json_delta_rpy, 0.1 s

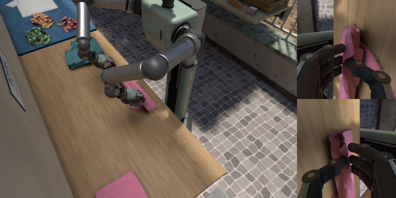R 368 -180 952, -65 1 -76, -76 1 65, 0, tips 0 -7 142, 23 11 146, 0 11 145, -23 11 147. L 370 178 953, -65 1 -76, 76 -1 -65, 0, tips 0 7 142, 23 -11 146, 0 -11 146, -23 -11 147. Base. Camera 754 855 1898, -35 -53 -77, -83 56 -1

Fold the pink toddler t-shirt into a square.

{"right": {"position": {"x": 4.9, "y": 0.1, "z": -6.0}, "rotation": {"roll": -0.1, "pitch": 0.4, "yaw": 0.0}}, "left": {"position": {"x": 3.9, "y": 0.5, "z": -5.8}, "rotation": {"roll": -0.1, "pitch": 0.7, "yaw": 0.0}}}
